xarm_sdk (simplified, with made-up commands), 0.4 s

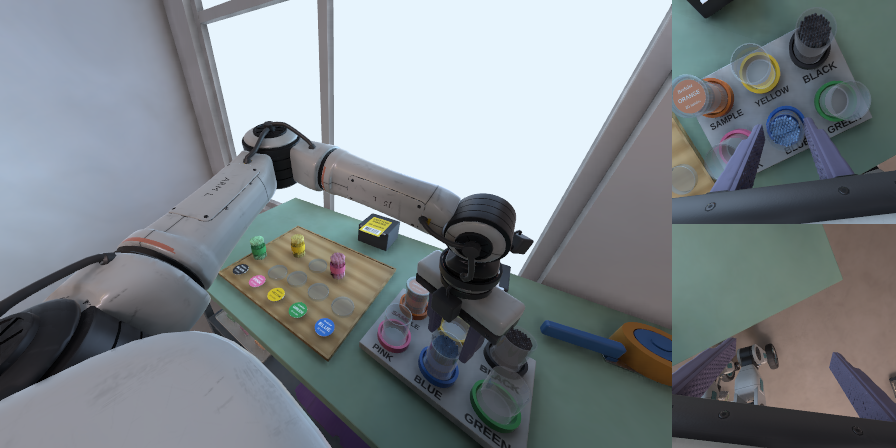R 330 -400 273, 0 0 -100, -42 -91 0, 128. L 445 102 117, 20 -4 -98, -22 -98 0, 54. Base. Camera 131 66 503, 58 63 -52, 73 -68 0
right.set_servo_cartesian([329.6, -399.7, 272.8, 179.8, 0.0, -24.8])
right.set_gripper_position(850)
left.set_servo_cartesian([445.3, 101.9, 116.6, -179.9, -11.7, -12.7])
left.set_gripper_position(358)
base.move(0.0, 0.0, 0.0)

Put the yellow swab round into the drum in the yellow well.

right.set_servo_cartesian([329.5, -399.8, 273.1, 179.8, 0.0, -24.8])
left.set_servo_cartesian([445.6, 132.5, 132.7, -180.0, -11.3, -12.7])
left.set_gripper_position(405)
